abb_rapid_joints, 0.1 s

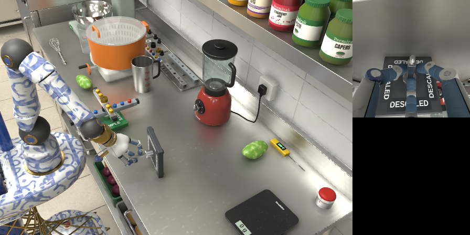R joints 29 -1 -22 142 63 29 -159, 371 -211 84, 57 -2 -82, 48 82 32, 21, tips 0 -17 147, 17 9 147, -17 10 146. Torso joints 521. Base. Camera 27 -1113 1107, 38 65 -65, 87 -49 2
MoveAbsJ [29.0,-0.6,-21.8,141.6,62.5,28.8,-158.9], vmax, fine, tool0;
g_MoveTo 20.8;
Set_thumb [0.0,-16.7,147.0];
Set_index [16.6,9.3,146.6];
Set_middle [-16.8,9.9,146.5];
Set_torso [521.3];
Set_base [0.0,0.0,0.0];

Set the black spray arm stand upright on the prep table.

g_MoveTo 12.3;
Set_thumb [0.0,-10.7,147.0];
Set_index [12.6,7.3,146.6];
Set_middle [-12.8,7.9,146.5];
Set_base [0.2,0.0,0.0];
